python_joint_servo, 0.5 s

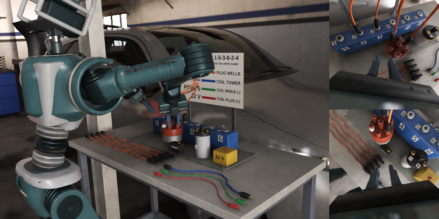R joints 116 58 -124 129 81 -46 14, 415 -157 993, 32 35 -88, 84 -54 9, 27. L joints 100 39 -106 120 57 -56 59, 483 62 1003, 53 -30 -79, -56 -83 -5, 23. Torso joints 421. Base. Camera -446 -1093 1330, 64 74 -22, 74 -67 -5
right.servo_j([2.032, 1.013, -2.172, 2.251, 1.421, -0.810, 0.240])
right.gripper.move(0.027)
left.servo_j([1.738, 0.684, -1.855, 2.092, 1.000, -0.979, 1.024])
left.gripper.move(0.023)
torso.move(0.421)
base.move(0.000, 0.000, 0.000)

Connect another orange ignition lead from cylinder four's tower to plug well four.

right.servo_j([2.012, 0.601, -2.164, 2.169, 1.529, -1.093, 0.295])
left.servo_j([1.888, 0.896, -2.032, 2.143, 1.368, -1.183, 0.351])
